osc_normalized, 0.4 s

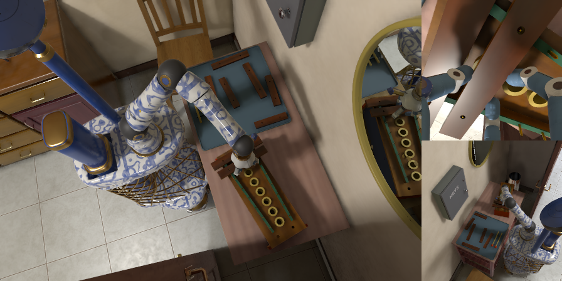R 426 -249 163, -1 -1 -100, 22 -98 0, 39, tips 0 -31 147, 21 14 145, -22 14 145. Base. Camera 340 -539 1400, -1 33 -94, 95 -30 -11

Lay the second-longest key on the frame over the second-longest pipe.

[0.000, 0.000, 0.000, 0.000, 0.000, 0.000, 0.40, 0.000, -0.078, 0.022, 0.013, 0.041, 0.009, -0.015, 0.045, 0.009, 0.000, 0.000, 0.000]
